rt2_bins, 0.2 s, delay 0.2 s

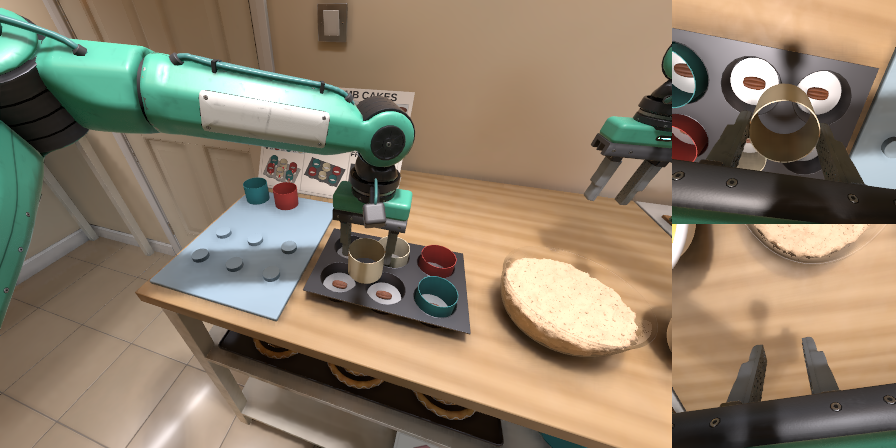R 520 -483 1013, 0 0 -100, 32 95 0, 36. L 470 -65 934, 0 1 -100, 32 95 0, 62. Base. Head -1 38. Camera 141 -4 1255, 79 -2 -62, -2 -100 0

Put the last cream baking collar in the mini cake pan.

0 128 128 128 128 128 128 172 126 125 128 129 128 128 116 128 128 128 128 128
